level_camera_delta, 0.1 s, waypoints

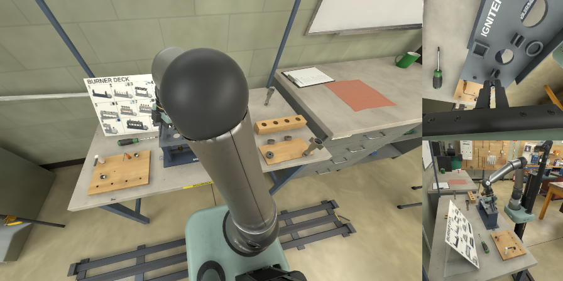R -201 461 377, -27 92 -29, 68 -3 -74, 8. Base. Camera 636, 0 80 60, 100 0 0

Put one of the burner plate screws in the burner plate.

R500502500500500500492
